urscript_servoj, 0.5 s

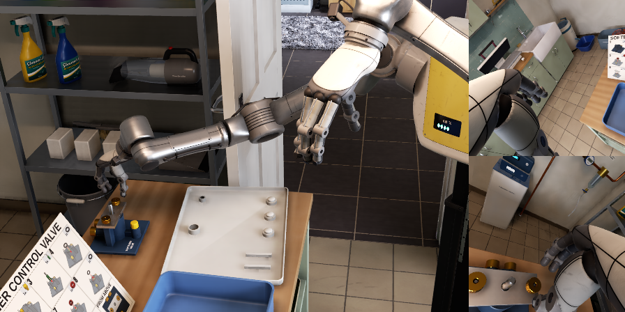R joints 23 51 2 58 12 -75 65, 557 -811 138, 0 0 -100, 17 -98 0, 45, tips 14 20 134, 26 82 135, 6 81 136, -11 44 71. L joints 99 36 -50 98 70 -108 75, 653 6 626, 0 0 -100, -100 0 0, 104, tips 9 10 133, 25 -112 135, 7 -113 135, -11 -113 131. Torso joints 858. Base. Camera 1355 527 1096, -60 -63 -50, -70 71 -5
servoj([0.3983, 0.8833, 0.0385, 1.0109, 0.2172, -1.3005, 1.1376]) # right
rq_move(143) # right
set_thumb([0.014, 0.020, 0.134]) # right
set_index([0.026, 0.082, 0.135]) # right
set_middle([0.006, 0.081, 0.136]) # right
set_ring([-0.011, 0.044, 0.071]) # right
servoj([1.7330, 0.6369, -0.8764, 1.7110, 1.2187, -1.8774, 1.3086]) # left
rq_move(0) # left
set_thumb([0.009, 0.010, 0.133]) # left
set_index([0.025, -0.112, 0.135]) # left
set_middle([0.007, -0.113, 0.135]) # left
set_ring([-0.011, -0.113, 0.131]) # left
set_torso([0.858])
set_base([0.000, 0.000, 0.0000])

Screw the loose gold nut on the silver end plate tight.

servoj([0.2605, 0.9753, 0.1511, 1.3158, 0.4134, -1.3513, 0.8483]) # right
rq_move(142) # right
set_thumb([0.013, 0.020, 0.134]) # right
set_middle([0.006, 0.082, 0.136]) # right
set_ring([-0.011, 0.044, 0.070]) # right
servoj([1.7326, 0.6365, -0.8775, 1.7086, 1.2174, -1.8758, 1.3067]) # left
set_base([0.000, 0.000, 0.0001])
